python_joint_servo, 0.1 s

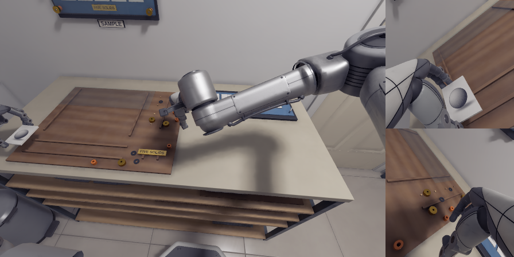R joints 92 33 -93 122 44 -67 93, 546 104 83, 3 0 -100, 87 49 3, 17, tips 16 27 122, 17 74 123, 7 47 80, -11 44 71. L joints 22 125 -61 119 96 -9 16, 428 642 81, 0 0 -100, -100 -2 0, 76, tips 11 -6 134, 26 -97 135, 7 -98 135, -11 -47 60. Torso joints 595. Base. Camera 132 11 512, 66 7 -75, 11 -99 0
right.servo_j([1.612, 0.578, -1.631, 2.128, 0.763, -1.173, 1.624])
right.gripper.move(0.017)
right.move_thumb(0.016, 0.027, 0.122)
right.move_index(0.017, 0.074, 0.123)
right.move_middle(0.007, 0.047, 0.080)
right.move_ring(-0.011, 0.044, 0.071)
left.servo_j([0.377, 2.178, -1.069, 2.077, 1.673, -0.152, 0.287])
left.gripper.move(0.076)
left.move_thumb(0.011, -0.006, 0.134)
left.move_index(0.026, -0.097, 0.135)
left.move_middle(0.007, -0.098, 0.135)
left.move_ring(-0.011, -0.047, 0.060)
torso.move(0.595)
base.move(0.000, 0.000, 0.000)

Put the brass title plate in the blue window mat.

right.servo_j([1.638, 0.450, -1.601, 2.141, 0.810, -1.379, 1.841])
right.move_thumb(0.015, 0.027, 0.122)
right.move_index(0.017, 0.074, 0.124)
left.servo_j([0.381, 2.180, -1.069, 2.078, 1.683, -0.156, 0.279])
left.gripper.move(0.061)
left.move_thumb(0.011, -0.017, 0.134)
left.move_index(0.025, -0.091, 0.136)
left.move_middle(0.006, -0.093, 0.135)
